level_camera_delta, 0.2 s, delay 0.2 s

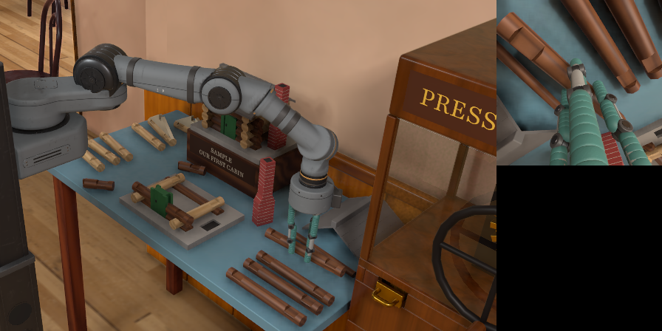R 197 944 1238, 0 100 1, -63 0 -77, 39. Base. Camera 997, 3 50 87, 100 -7 0

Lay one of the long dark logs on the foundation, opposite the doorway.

R414465534500501501490 B500500500
